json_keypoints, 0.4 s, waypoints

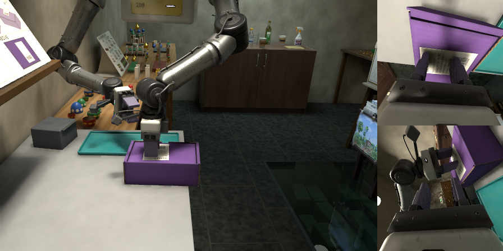R 470 1 980, 76 63 -17, -13 -11 -98, 45. L 582 92 913, 3 0 -100, -99 -12 -3, 47. Base. Camera 1405 285 1340, -92 -10 -38, -12 99 4
{"right": {"points": [378.4, -73.9, 1001.0, 473.9, 5.0, 1012.3, 465.2, -2.3, 948.0]}, "left": {"points": [578.7, 91.1, 1032.5, 549.0, 87.5, 911.5, 615.8, 95.7, 913.6]}, "base": [0.0, 0.0, 0.000]}

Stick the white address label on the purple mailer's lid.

{"right": {"points": [378.3, -72.4, 1001.0, 474.2, 6.0, 1011.5, 465.0, -1.4, 947.2]}, "left": {"points": [577.3, 84.9, 1026.5, 547.7, 81.3, 905.5, 614.6, 89.5, 907.6]}, "base": [0.0, -0.1, 0.000]}
